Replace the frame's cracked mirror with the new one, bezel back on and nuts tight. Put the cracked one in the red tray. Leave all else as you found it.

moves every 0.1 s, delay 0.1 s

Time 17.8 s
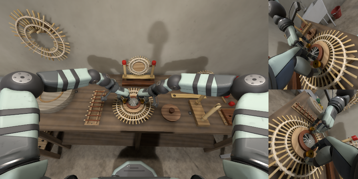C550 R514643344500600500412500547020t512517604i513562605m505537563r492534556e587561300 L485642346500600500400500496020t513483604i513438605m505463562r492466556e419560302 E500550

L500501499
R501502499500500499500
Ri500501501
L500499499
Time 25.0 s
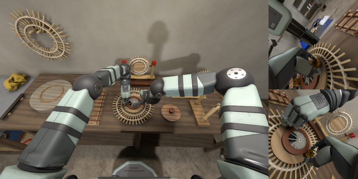C550 R514642344500600501480499598020t513516604i513562605m505537562r492534555e574558304 L485642346500600499494501600020t513483604i512438605m506464562r492466555e462568307 E500550

hold
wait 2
R498500499 L499499497
hold
hold
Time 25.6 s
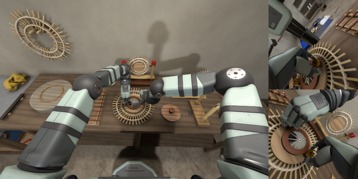C550 R514642344500600501481499598020t513516604i513562605m505537562r492534555e574558304 L485642346500600500493500600020t513483604i512438605m506464562r492466555e462568307 E500550

L499500498
hold
hold
R500499499 L500499496
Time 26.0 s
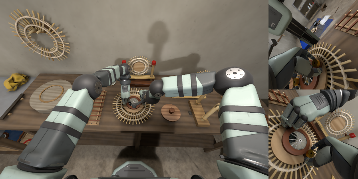C550 R514642344500600501481499598020t513516604i513562605m505537562r492534555e574558304 L485642346500600500493500600020t513483604i512438605m506464562r492466555e462568307 E500550

R501499499t500501500i500499500 L500499494t500499500i500501500
Rt500504500i500496500 L500499494t500495500i500505500
hold
Rt499504500i500496500 Lt500498500i500505500
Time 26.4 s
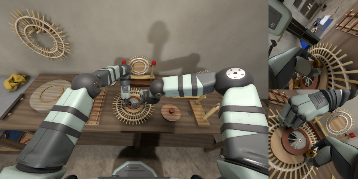C550 R514642344500600501481499598019t513517604i513561605m505537562r492534555e574558304 L485643345500600500493500600018t513482604i513439605m506464562r492466555e462566307 E500550

Rt499504500i500496500 Li500501500
Ri500496500 Lt500495499i501504499
Rt500501500i500498500 Lt500490498i501508498m500500498r500500498
Rt500503499i500497499 Lt501486497i502511497m500500497
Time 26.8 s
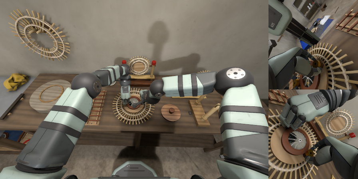C550 R514642344500600501481499598012t512522604i513556605m506537562r492534555e574558304 L485643345500600500493500600015t513481605i513443605m506464562r492466555e462566307 E500550

Rt501508498i501492498m500500498r500500498 Lr500500497
Rt501512497i502489497m500500497 Lt501486497i501508498m500500497
R500499499500498500500r500500497 L499498497501498500500r500500498
R499499499499480500500t501512497i502489497m500500497e513492494 L499499497501480500500m500500497r500500498
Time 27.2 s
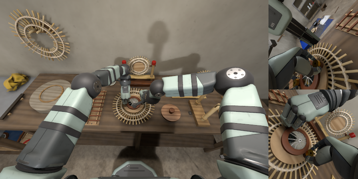C550 R514642344500600501481499598010t513523604i513554605m506537561r492534554e574558304 L485643345500600500493500600011t513479604i514448604m506464559r492466552e462566307 E500550

R499499498499460499500i501489497m500500497r500500498e525488488 L500499498500460501500r500500498
R499499498500447500500r500500498 L500498498499448501500m500500497r500500498
R499499498500443501500m500500497r500500498 L499498499500444500500
R499499499500443501500 L499498499500443500500t503487496m500500498r500499498
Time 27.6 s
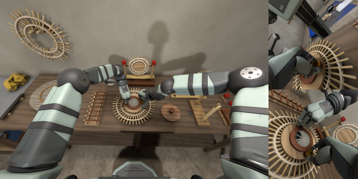C550 R514642344501600499438501578009t513523604i513554605m506537557r492534551e582555300 L485642345499600500448500585011t511479604i514448604m506463556r492466550e450561308 E500550

R498500499501442500500m500500498r500500498 L499498499500442500500
R498500498501442500500m500500498r500501498 L499498499500442500500e447495487
R499499498500443500500 L499498499500443501500t504488497i501509497m500499499r500499499
R500500498499443499500 L499498499500444501500
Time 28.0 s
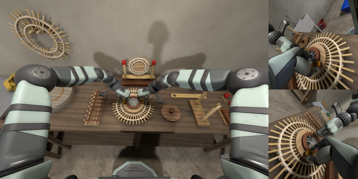C550 R514642344500600501400500506009t513523604i513554605m506537555r492534549e580556301 L485642345500600500402500519010t511478604i514448605m506463554r492465548e427556304 E500550

R500500497499443499500m500501499r500501499 L499498499501443500500e477499490
R500499497500443500500 L499498499501442500500
R500499497500443500500 L499498499500443501500
R500499497500445499500 L500498500500445501500e522495508
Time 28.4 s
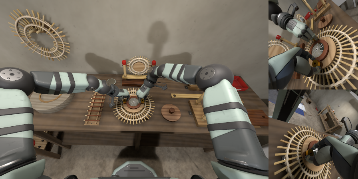C550 R514642344500600501435500424010t514523604i513554605m506538553r492535548e552560307 L485643345500600499426500433010t512477604i513446605m506462553r492465547e418553299 E500550

R500499498499448499500 L500498500501448501500e532501513
R500499498499460499500t499506499i501494499 L500498499501460501500t501495499i501506499
R500499497500479500500t499500500i500499500 L501498499501479500500t499500500i500499500
Rt499499500i500501500 Lt499500500
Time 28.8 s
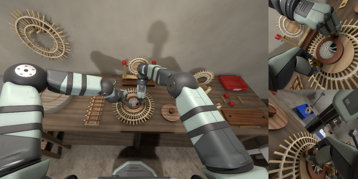C550 R514642344500600500495500400010t514523604i513555605m506538553r492536547e537566306 L485643346500600500481500402011t513478604i513446605m506462553r492465547e429553303 E500550

L500498499t500500499i500499500
Rt499500500i500501500 Li500499500
Rt500499500i500501500 Lt500501500i500499500
Rt500496500i500504500 Lt500504500i500496500
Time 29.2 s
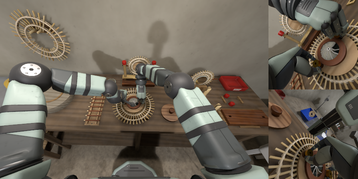C550 R514642344500600500496500400013t514521605i513556605m506538553r492536547e537565306 L485642346500600500484500401013t512479604i513444605m506462553r492465547e430553304 E500550

Ri500504500 Lt500504500
Ri500504500 Lt500503500m500500501r500500501
R502499498t499499500m500499504r500499504 L502500499t500501500i499498500m500501505r500501504
R503499498m500500505r500498505 Lm500500505
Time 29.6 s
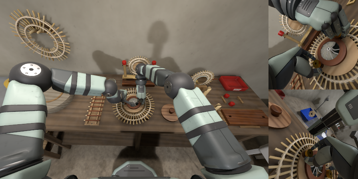C550 R514642344500600500496500400019t514517605i513560605m506537554r492535548e537565306 L485642346500600500484500401019t512483604i513441605m506463554r492465549e430553304 E500550

Ri500501500m500500505r500498505 Li500498500m500500505r500501505
Rt499500500m500500505r500499504 Lm500500505r500501504
Rm499499504r500500503 L500499499i500499500r500501504
R500499498500503500500m499499504 L500499499500503500500
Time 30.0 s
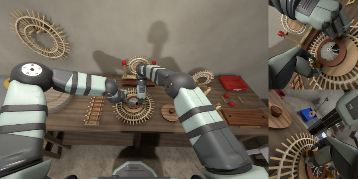C550 R514642344500600500496500400019t513517605i512561605m506537560r492533553e538565306 L486643346500600500484500401020t512483604i513439605m506463560r492466554e430553304 E500550

R500499498500521500500m500500502 L500500499500521500500e489490493
R501499498500540500500m500500501r500500501 L500500498500540500500m499500501e479487489
R502499498500552500500 L500498498500551500500
R501499498501555500500 L500498499500555499500
